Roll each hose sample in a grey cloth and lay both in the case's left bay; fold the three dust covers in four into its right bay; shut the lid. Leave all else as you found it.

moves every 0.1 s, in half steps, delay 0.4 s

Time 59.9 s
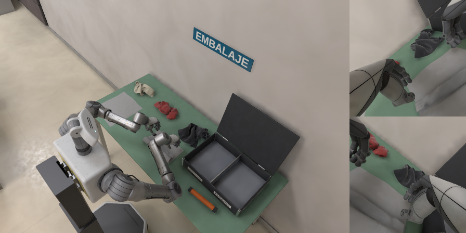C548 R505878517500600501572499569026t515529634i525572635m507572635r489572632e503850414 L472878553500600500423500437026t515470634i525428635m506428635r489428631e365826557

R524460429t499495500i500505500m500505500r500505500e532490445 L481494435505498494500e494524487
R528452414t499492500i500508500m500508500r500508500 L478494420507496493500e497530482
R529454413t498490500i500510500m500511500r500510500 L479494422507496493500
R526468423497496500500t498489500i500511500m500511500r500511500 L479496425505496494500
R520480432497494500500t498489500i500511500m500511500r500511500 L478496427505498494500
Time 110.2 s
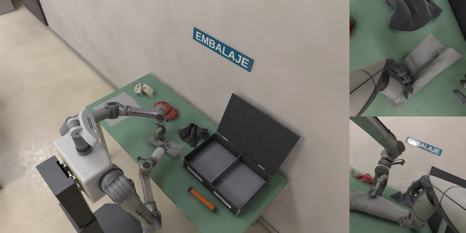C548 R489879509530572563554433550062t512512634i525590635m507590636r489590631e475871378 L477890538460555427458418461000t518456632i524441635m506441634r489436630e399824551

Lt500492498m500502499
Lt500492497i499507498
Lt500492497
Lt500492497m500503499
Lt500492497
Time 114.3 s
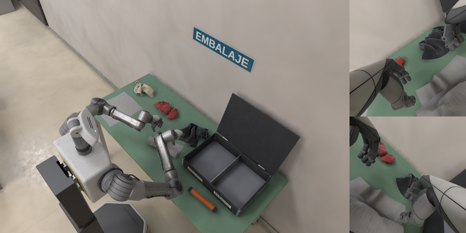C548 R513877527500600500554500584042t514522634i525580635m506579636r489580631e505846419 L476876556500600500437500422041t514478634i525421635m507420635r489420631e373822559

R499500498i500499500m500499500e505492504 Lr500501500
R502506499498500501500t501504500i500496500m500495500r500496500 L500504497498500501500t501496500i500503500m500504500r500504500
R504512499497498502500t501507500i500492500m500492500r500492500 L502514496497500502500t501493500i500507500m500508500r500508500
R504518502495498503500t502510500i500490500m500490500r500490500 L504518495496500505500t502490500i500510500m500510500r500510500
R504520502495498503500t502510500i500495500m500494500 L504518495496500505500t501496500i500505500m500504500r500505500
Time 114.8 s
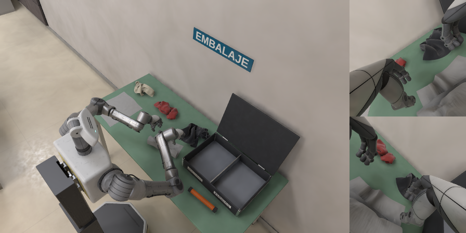C548 R513876527500600500554500584042t514522634i525580635m506579636r489580631e506846419 L476876555500600500437500422041t514478634i525421635m507420635r489420631e373822559

R504518502495498503500t500503500i500495500m500495500r500495500 L504518495495500503500t500493498i499503499m500502499r500504500
R504518502495498503500t500502500i500496500r500496500 L504520495495500503500t500502500i500501500m500502500
R504518502497498502500i500498500 L505518494495500503500t500499500i500503500m500505500r500504500
R506518501497498502500t501509498i499495499m500497499 L504518495495500503500t500500502m500504501
R506518501495498503500t500501500i500499500m500499500 L504518495495500503500t500498501i500503500r500502500
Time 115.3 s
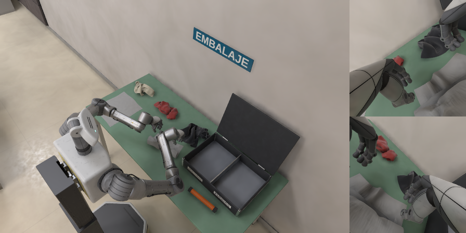C548 R514881528497600496553505585021t516532634i525571636m506569636r489570631e506845421 L477881555497600497437495423024t515470634i525429635m507429635r489429631e375824558

R504518502494498502500t500502499i500498499m500499499 L504518495496500505500t500497500
R504520502494498502500t499497501i501501500m500501500 L504518495496500505500t501492498i500504499m500502499
R505518504495498503500 L504518495497500502500t500499500i500499501m500500499
R504516502 L502518496498500501500t500499500i500500501m500501499
R502516499 L499516496t500493498i499503499m500502499
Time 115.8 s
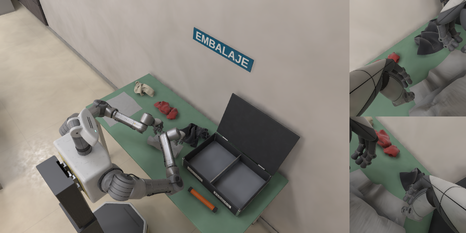C548 R516887529494599491551511585013t516536633i524566635m506566635r489567631e505844423 L478887554493599491437489423019t515468634i525433635m507433636r489433631e378826556

R499516496 L500514497500500500500t500501501i500501500m500499501
R499514496 L499514498
R499514498 L499514498m500498501
R499516498 L499516498t500502500
R499510498 L499510498
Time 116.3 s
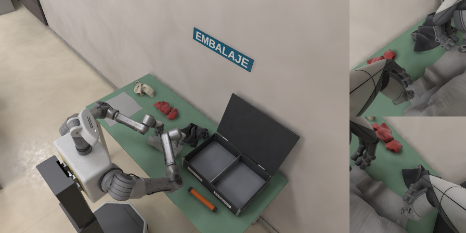C548 R517892529493599488550514585016t516534634i525566635m506566635r489567631e504844425 L479892553491599489437486423010t517462633i524435635m507435634r489433631e379828554

hold
hold
hold
hold
R499500498 L499500498
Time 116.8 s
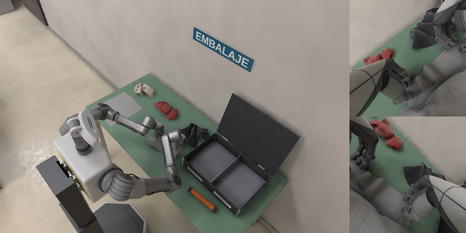C548 R517896529493599488550514585016t516534634i525566635m506566635r489567631e503845425 L479896553491599489437486423016t516466634i525434636m507433635r489433631e379830553

R499502498
R498502497
R499502496
L500500497
Ri500501501
R498502497t500498500i500504501m500503500r500503500 L498500497t500502500i500497500m500498500r500497500
R497502495500498500500i500505501 L497500495i500496500
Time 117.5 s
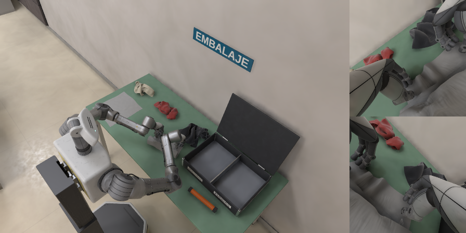C548 R517897529493599488550514585016t516534634i525566635m506566635r489567631e503845425 L479896553491599489437486423016t516466634i525434636m507433635r489433631e379830553

R497502492i500506501 L495500493r500498500
R497502492t499497500i500508501m500503500r500503500 L495500493t499503500i500494500m500497500r500497500
R497502492 L495500493r500498500
R497502492t499495500i500509500m500504500r500504500 L497500495t499505500i500492500m500495500r500495500
R497502492t500498500m500502500r500502500 L497500495t500502500i500495500m500498500r500498500
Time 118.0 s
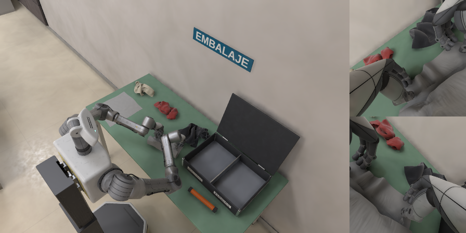C548 R516896529493599488549513586020t516532634i525568635m506569635r489570631e503845424 L478896552491599489437486423020t516467634i525431635m507431635r489430631e379830553

R497500492t499496500i500510500m500504500r500504500 L497500495t499504500i501493500m500495500r500496500
R497500492t500498500i500507501m500502500r500502500 L497498495t500502500m500497500r500498500
R499500491t499495500i500509501m500505500r500505500 L495500493t499505500i501492501m500493500r500495500
R499500491t500497500i501506501m500503500r500503500 L495500493t500503500i500495501m500496500r500498500
R497500492t499495500i501509500m500505500r500505500 L495498493t499505500i500492501m499494500r500495500
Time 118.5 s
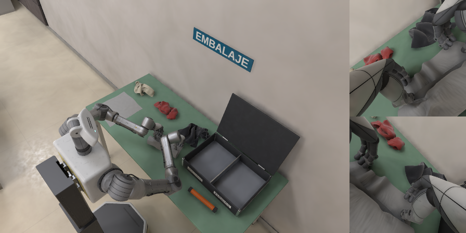C548 R515896527493599488549513586030t515528634i524576635m507573635r489574631e503846423 L477896551491599489437486423029t515472634i525425635m507427635r489426631e378831553

R497502492t500498500i501505500m500502500r500502500 L497500495t500503500i500495500m500498500r500498500
R497502492t499495500i500507500m500505500r500505500 L497500495t499505500i500492500m500496500r500495500
R497502492t500497500i500504500m500502500r500502500 L495500493t500503500i500495500m500499500r500498500
R497502492t499494500i500507500m500505500r500505500 L495500493t499505500i500493500m500496500r500495500
R497502492t500497500i500504501m500502500r500502500 L494500495t500503500i500496500m500498500r500497500
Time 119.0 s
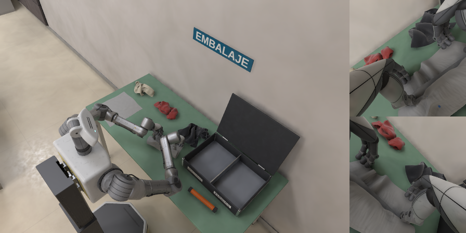C548 R515896526493599488549513586043t514522634i525584635m507579635r489580631e503847421 L477896550492599489437486423043t514477634i525418635m506419635r489420631e377831553

R497500492t499495500i500506500m500505500r500505500 L494500495t499505500i500494500m500495500r500494500
R497502492t500498500i500503501m500502500r500502500 L497500495t500502500i500497500m500498500r500498500
R497502492t499495500i500506500m500505500r500505500 L497500495t499505500i500495500m500495500r500495500
R497502492t500498500i500503500m500502500r500502500 L495500493t500502500i500497500m500498500r500498500
R497502492t499495500i500505500m500505500r500505500 L495500493t499506500i500495500m500495500r500495500
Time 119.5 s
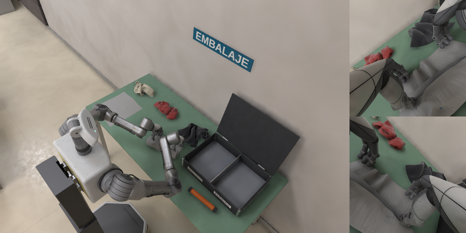C548 R514896525493599489549513586053t513517634i525589636m507584635r489585631e503848420 L475896549492599489437486423053t513482634i525411635m506415635r489415631e376831553

R497500492t500497500i501503500m500502500r500502500 L495500493t500503500i500498501m500498500r500498500
R497500492t499494500i501505500m500505500r500505500 L495500493t499505500i500496501m500495500r500495500
R497502492t500497500i501502500m500502500r500502500 L495500493t500502500i500498500m500498500r500498500
R497502492t499494499i500505499m500505500r500505500 L495500493t499505500i500496500m500495500r500495500
R497500492i500502500m500503500r500503500 L497500495m500497500r500497500
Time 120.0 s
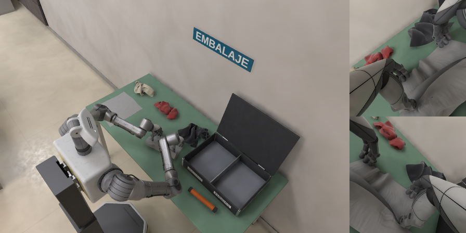C548 R513895523493599489549513586064t512512634i525594636m507590635r489591631e503848419 L475896548492599489437487423064t512488634i525406635m507410635r489409632e376832553

R497500492t499491499i500505499m500506500r500506500 L497500495t499507500i500495500m500494500r500494500
R497500492t499494500i500501500m500503500r500502500 L495500493t500503500i500498500m500498500r500498500
R497500492t499491500i500505500m500506500r500504500 L495500493t499505500i500495500m500495500r500495500
R497500492t499495500i500501500m500504500r500501500 L495500493m500496500r500497500
R497500492t499492499i500505500m500508500r500504500 L495500493t499508499i500494499m500492500r500494500
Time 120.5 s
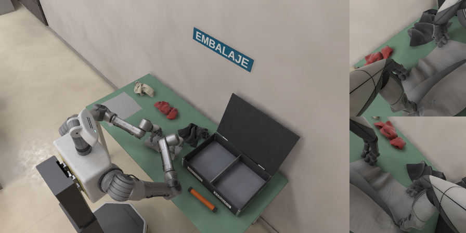C548 R512895522493599488549514586074t512507633i525599635m507595635r489596631e503849418 L474895546492599490437487423074t511493634i525401636m507404635r489404632e375832553

R497502492i500502500r500502500 L495500493t499504499i500496499m500494500r500497500
R497500492t499497500i500504500m499509500r500505500 L495500493t499505500i500494499m500491500r500495500
R498500494t499497500i499506500m499512500r500507500 L498500494t499505500i500496500m499489500r500494500
R499502496t499497501m499513500r500508500 L499500496i500498501m499489500
Ri500502500m500511500
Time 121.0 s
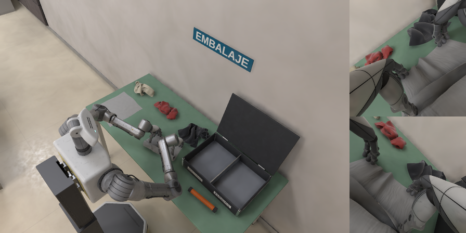C548 R512895521493599488549513586089t510497633i525604635m507601635r489601631e503849416 L472895545491599490437487423089t510501634i525394635m507398635r488397632e374832553

Rm500509500 Lt500501500
Rt500499500 Li500501500
Rm501503500 Lm500499500
hold
Rm501501501 Lm501500500
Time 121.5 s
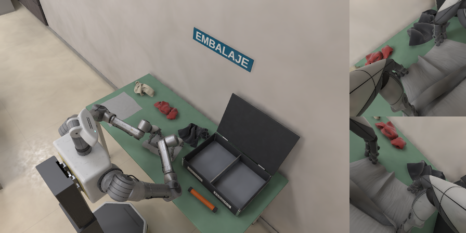C548 R511895520494599489549513586101t509493634i525609635m506613635r488609632e503850416 L472895544492599490437487423101t509506634i525391636m506387635r488391632e374832553

Rm501500501 Lm501501500
R499500498t500502500i500496501m500498501r500498500 L500498500t500497500i500503500m501503500r500502500
R500490500t501504500i500493500m500493500r500496500 L501488502t501495500i500505500m500506500r500504500
R503480500i500494500m500490500r500496500 L504478502i500505500
R504472502t501504500i500496500m500490500r500496500 L504472502t501496500i500504500m500506500r500504500
R502474503t501505500i500496500m500496500r500494500 L503474500t501495500i500506500m500507500r500506500
R502486503502500499500t501508500i500493500m500496500r500491500 L504486502502500499500t501492500i500508500m500509500r500508500
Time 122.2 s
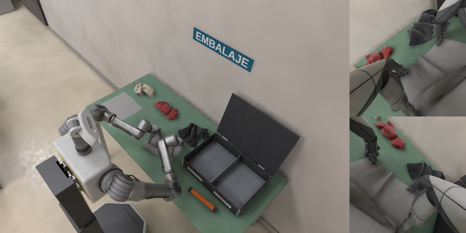C548 R511895520494599488549513586097t510495634i525605636m506611636r488607631e503849416 L472894545491599489437486423095t510504634i525394636m507391635r488393632e374832553

R502498506503500498500t502509500i500491500m500494500r500489500 L503498505503500498500t502490500i500510500m500511500r500510500
R503502505505500497500t502510500i500490500m500491500r500489500 L505502504505500497500t502489500i500510500m500511500r500511500
R503500505505500497500t502511500i500489500m500489500r500489500 L504500502505500497500t502489500i500511500m500511500r500511500
R502500503506500498500t502510500i500489500m500489500r500489500 L504500502505500497500t502489500i500511500m500511500r500511500
R502500503506500498500t502510500i500495500m500489500r500495500 L504500502504500495500t501491500i500505500m500511500r500506500
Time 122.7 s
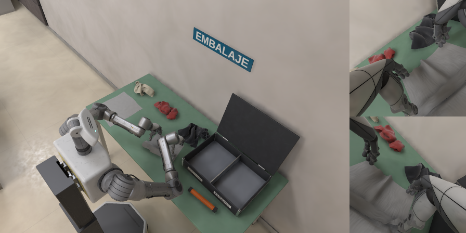C548 R512890522494599489549512586077t511505634i525595635m506600635r489597631e504848417 L474890546492599490437488423074t511494634i525405636m506403635r489403632e375830554

R503502505505500497500t501508500i500495500m500490500r500495500 L505500504504500495500t500498500i500505500m500504500r500505500
R502502506505500497500t500502500i500497500m500495500r500496500 L503500505505498497500t500498500i500503500m500504500r500504500
R501500504t500502500m500496500 L502502503505500497500t499500500i500502500m500500501
R502500503505500497500t500504499i500496499 L502502503503500498500t500491499i500505499m500503500
R503500505506500498500t500499500i500499500m500499500 L505500504503500498500t500499500i500501500m500501500
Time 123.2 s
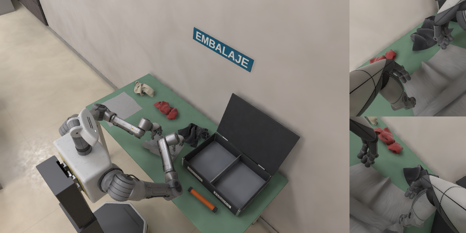C548 R514891524497600494550507587048t513520634i525583635m506583635r489584632e503849417 L475891548496600494437493423046t514480634i525417636m506419635r489416632e374831553

R503500505506500498500t500501500i500499500m500499500 L505498504505500497500t500496500i500503500m500502500
R503500505505500497500i500501501m501500500 L504500502505500497500t500502500i500498500m500500501
R502502503i500501500 L503504500505500497500t500501500i500499500m500499500
R500508500502500499500 L500508500m500499500
R499512498 L500512500
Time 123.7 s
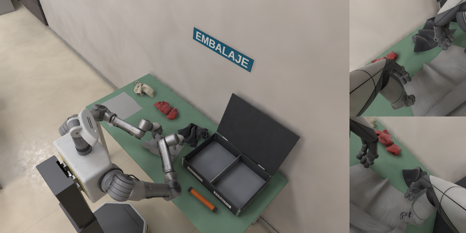C548 R515892526499600498550502587042t514521634i525579635m506580635r489580632e503850416 L477891550498600498437498422040t514477634i525422635m506420635r489420632e375832553

R499514498 L499514498
R499514498 L499514498
R498514497m499500500 L499512498e504500499
R498510497 L499510498
R499504498 L499504498
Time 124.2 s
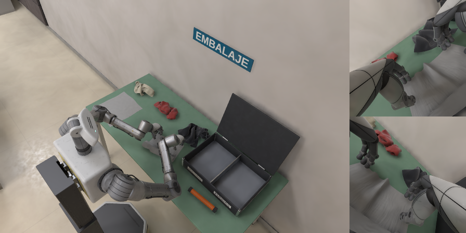C548 R515894527500600500550500587042t514522634i525580635m507579635r489580632e501850416 L477894550500600500437500422041t514478634i525421635m506420635r489420632e375834551

hold
hold
hold
hold
R500502497m501501500 L499500498
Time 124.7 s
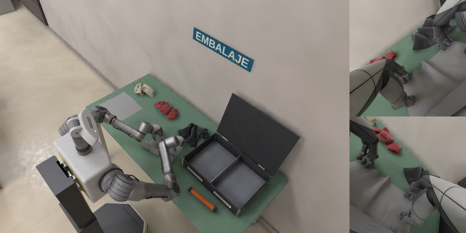C548 R515897527500600500550500587042t514522634i525580635m506579635r489580632e501851416 L477897550500600500437500422041t514478634i525421635m506420635r489420632e375834551

R500504497 L499504498
R499506498 L500506497
R499508498
L499506498
hold
Rm500501501 L499506498498500501500
R500506497i500500501 L499508498i500499500
hold
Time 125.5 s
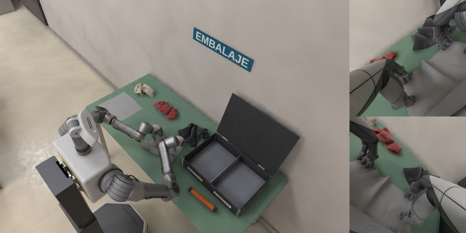C548 R515897527500600500550500587041t514522634i525579635m507579635r489580632e500851416 L477897550500600501437501422041t514478634i525421635m506420635r489420632e375835551

Rm499502501 Lt500501501
Li500499501
Ri500501500
Ri500498500m500499500r500499500 Lt500500501m500501500r500502500
Rt501504500i500494500m500495500r500495500 L499508498t501496500i500503500m500504500r500505500
L499506498t501494500i500505500m500505500r500506500
Rt501504500i500494500m500495500r500495500 Lt501494500i500506500m500505500r500506500
Rt501504500i500494500m500495500r500494500 Lt501494500i500505500m500505500r500506500
Ri500494500m500495500 Lt501494500i500505500m500505500r500506500
R498508497t501504500i500494500m500495500r500494500 Lt501493499i500506500m500505500r500506500
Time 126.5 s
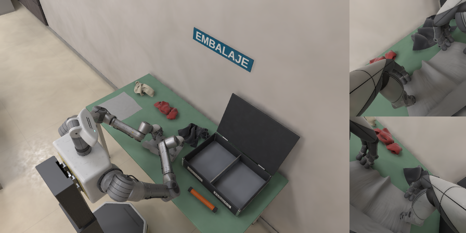C548 R515897527500600501550499587035t514524634i525575636m506576635r489576632e500851416 L477897550500600500437500422037t514476635i525423636m506423635r489424632e375835551

Rt501504500i500494500m500495500r500494500 L499506498t501492499m500505500r500506500
Ri500494500m500495500r500494500 Lt501492499i500506500m500505500r500506500
R499506496t501504500i500494500m500495500r500494500 Li500505500m500505500r500506500
Rt501504500i500494500m500495500r500494500 L498504497t501496500i500505500m500505500r500506500
Rt501504500i500494500m500495500r500494500 Lt501496500i500505500m500505500r500506499
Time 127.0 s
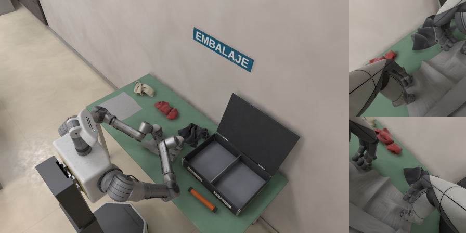C548 R515897527500600501550499587023t515529634i525567636m506569635r489568632e500851416 L477897550500600500437500422022t515470634i525431636m506431635r489433632e375835551

Rt501505500i500494500m500495500r500494500 L498506497t501496500i500505500m500505500r500506499
Rt501505500i500494500m501495500r500494500 Lt501496500i500505500m500505500r500506500
Rt501505500i500494499m501495500r500494500 Lt501495500i500505500m500505500
Rt501506500i500494499m500494500r500494499 L499506498t501495500i500505500m500505500r500505500
R499508498t501507500m500494500 Lt501495500i500505500m500505500
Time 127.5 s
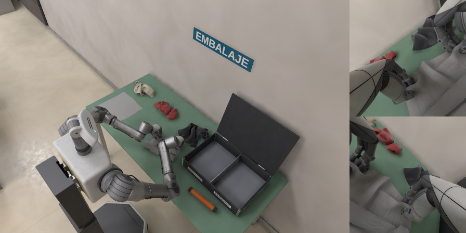C548 R515897527500600500550500587010t516533634i525558636m506561635r489559632e500851416 L477897550500600500437500422009t516464634i525439635m506439635r489442631e375835551

Rt501506500m500495500 Lt501494500i500505499m500505500
Rt501503500m500498500r500499500 Lt501493500m500505500
R500508497t501513496i498494498m499496498 Lt501493498m500502499
Rt503524491i497488495m499493496 L499506498t502481493i498510496m500506497
Rt504533486i495484492m499491495 Lt504470487i496516493m499509495
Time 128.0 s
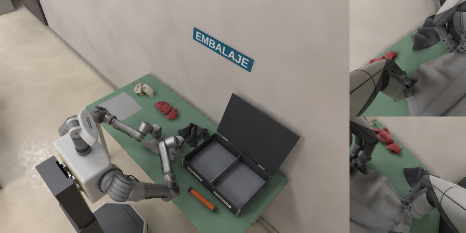C548 R515897527500600500550500587000t516537635i525552635m507554636r489552631e501851417 L477897550500600500437500422000t517461635i525445636m506445636r489449631e375835551

R500506497t504532486 Lt504466485i495518492m499511495
Rt504531487i493486493 Lt504466486
Rt504530487i494485493 Lt504467486i494515493
Rt504530487 Lt504468486i495516492
Rt503530487 Lt504468486
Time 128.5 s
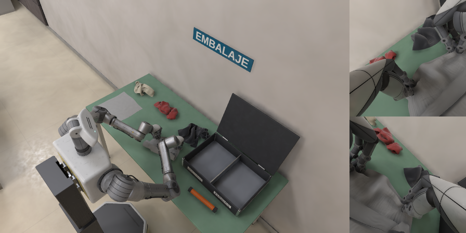C548 R515897527500600500550500587000t517540635i526552635m506553635r489551631e501851417 L477897550500600500437500422000t517460635i527448635m506446636r489449631e375835551

Rt503530487i494484492 L499506498t504468486i495517492
Rt503530487 Lt504468486
Rt503530487 Lt504468486
Rt503529487 Lt504468486
Rt503529487 Lt504468486
R500500497t503529487 L497500500t504468486
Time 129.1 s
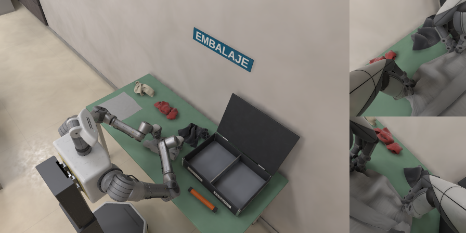C548 R515897527500600500550500587000t517540634i526552635m506553635r489551631e501851416 L477897550500600500437500422000t517458635i526448635m506447636r489449631e375835551

R500492497t503529487 L497494500t504468486
R499486496t503529487 L497486500t504468486
R498482497t503529487 L498482497t504468486
R498480497t503529487 L496480498t504468486
R499480496t503529487 L496480498t504468486
R497478492t503529487 L494480495t504468486
R496476488t503529487 L490476493500498500500t504468486
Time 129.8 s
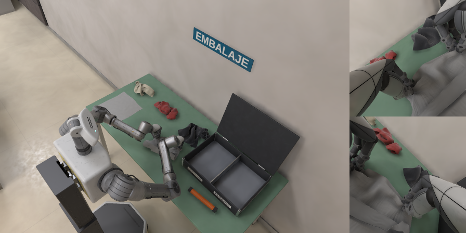C548 R515895527500600500550500587000t517541634i526553635m506553635r489551631e501851416 L477895550500600500437500422000t517458635i526447635m506447636r489449631e374834552

R497474485t503529487 L487474492t504468486
R494472485t503529487 L486474490500498500500t504468486
R494474485t503529487 L486474490500498500500t504468486
R494474485t503529487 L486474490500498500500t504468486e497486510
R494474485500498500500t503529487 L487474492t504468486
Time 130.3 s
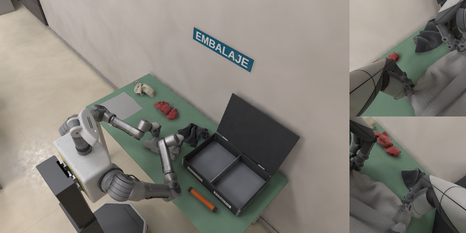C548 R514890525500600500550500587000t517541634i526553635m506553635r489551631e503850414 L475890550500600500438500422000t517458635i526447635m506447636r489449631e372832553

R495474486t503529487 L487474492500498500500t504468486
R497482490t503529487 L491482494t504468486
Rt503529487 L495492496t504468486
Rt503529487 Lt504468486
Rt503529487 Lt504468486
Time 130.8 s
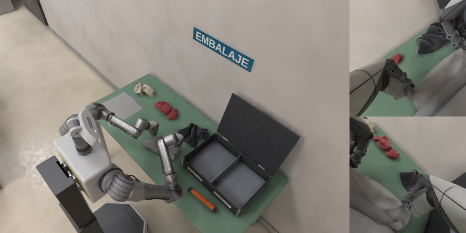C548 R513883521500600500549500587000t517541634i526553635m506553635r489551631e505850412 L472883548500600500439500421000t517458635i526447635m506447636r489449631e370829555

Rt503529487 Lt504468486
Rt503529487 Lt504468486
R498494494t503529487 L498494494t504468486
R495484489t503529487 L493486490t504468486
R493476483t503529487 L490478485t504468486
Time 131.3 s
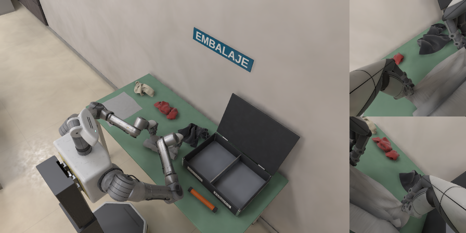C548 R513881521500600500549500587000t517541634i526553635m506553635r489551631e505849412 L471881547500600500440500420000t517458635i526447635m506447636r489449631e370829555

R492474481t503529487 L486474483t504468486
R492474481t503529487 L486474483t504468486
R492476481t503529487 L487476485t504468486
R493476480t503529487 L488476486t504468486
R493474480t503529487e511492492 L487474485t504468486
R493476480t503529487e511492492 L486476483t504468486
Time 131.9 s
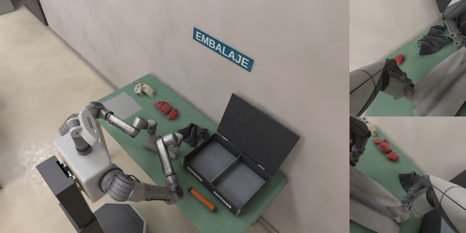C548 R511876517500600500549500587000t517541634i526553635m506553635r489551631e506849410 L468877544501600500440500420000t517458635i526447635m506447636r489449631e369828556

R491480480t503529487 L485480482t504468486
R490482475t503529487 L485482479t504468486
R490482475t503529487 L485484479t504468486
R490484475t503529487 L483484480t504468486e502494503
R490484475t503529487 L483484480t504468486e501492504
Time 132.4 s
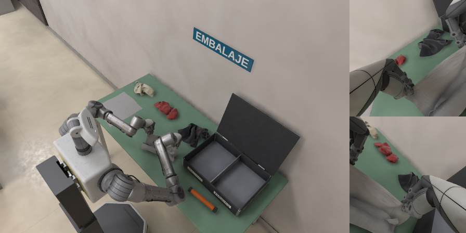C548 R509870513500600500549500587000t517541634i526553635m506553635r489551631e508848407 L465870540501600500440500420000t517458635i526447635m506447636r489449631e368827556

R490484475t503529487 L483484480t504468486
R490484475t503529487 L482484478t504468486
R494486477t503529487 L485488482t504468486
R498492487t503529487 L491494491t504468486
Rt503529487 Lt504468486
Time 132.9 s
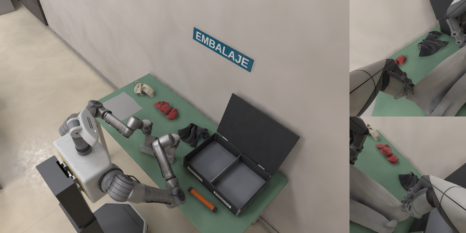C548 R505866507500600500549500587000t517541634i526553635m506553635r489551631e508849404 L462866535501600500440500420000t517458635i526447635m506447636r489449631e368826557

Rt503529487 Lt504468486
Rt503529487 Lt504468486
Rt503529487 Lt504468486
Rt503529487 Lt504468485m499511494
R506506501t503529487 L501506504t504468485
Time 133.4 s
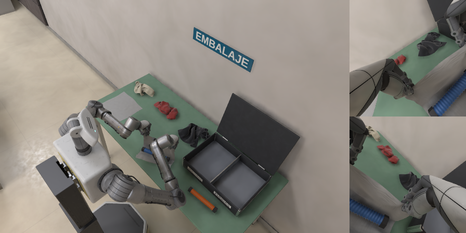C548 R504864504500600500549500587000t517541634i526553635m506553635r489551631e508849403 L460864532501600500440500420000t517457635i526447636m506447636r489449631e368827557

R514524517t503529487 L510522517501498502500t504468486
R521538529t503529487 L516536530t504468486
R523542535t503529487 L520542535t504468486
R521540537t503529487 L520542535500498500500t504468486
R520540535t503529487 L520542535t504468486
R519540531t503529487 L519540533t504468486e503502498
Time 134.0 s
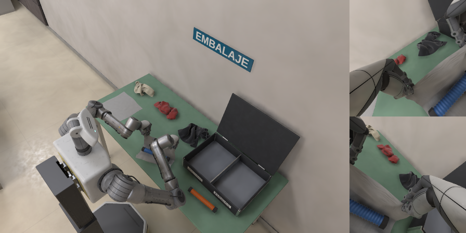C548 R505867507500600500549500587000t517541634i526553635m506553635r489551631e507850404 L461867534500600500440500420000t517457635i526446636m506447636r489449631e368828556

R518540526t503529487 L518538529t504468486
R519538523t503529487 L518536529t504468486
R521536522t503529487 L518536526t504468486
R521534522502502499500t503529487 L518536526500502500500t504469486
R519534523t503529487 L517536527t504469486
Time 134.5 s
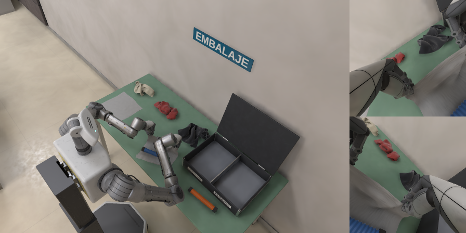C548 R511879517500600499549501587000t517541634i526553635m506553635r489551631e505850409 L467879544499600500441499419000t517457635i526446636m506447636r489449631e369829555

R518530522502502499500t503529487 L517530527502502499500t504469486
R515518514502506499500t503529487 L516518523502506499500t504468486
R510508507502508499500t503529487 L515508518502508499500t504468486
R511504505500508500500t503529487 L515504518502508499500t504469486e512488506
R511504505500508500500t503529487 L517504517500508500500t504469486
